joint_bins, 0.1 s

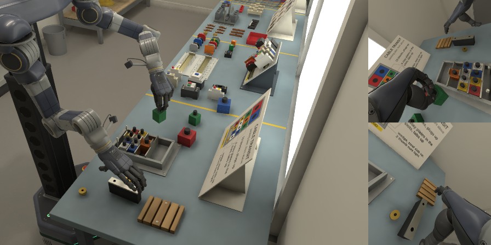R joints -15 16 38 107 -2 -83 -22, 480 -314 98, -1 -9 -100, 100 -10 0, 96, tips 15 -36 106, 21 130 107, 4 130 108, -12 131 105, -31 124 85. L joints 37 60 -80 105 49 -71 22, 473 35 168, 0 0 -100, -76 65 0, 10, tips 15 -34 124, 24 -59 125, 6 -60 125, -10 -42 56, -22 -42 51. Torso joints 637. Base. Camera 877 -953 960, -22 74 -63, 95 32 5

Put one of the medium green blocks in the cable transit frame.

128 128 128 128 128 128 128 255 128 128 128 128 128 128 128 128 128 128 128 128 128 128 128 115 127 129 128 114 118 152 0 128 128 128 128 128 128 128 128 128 128 128 128 128 128 128 128 128 128 128
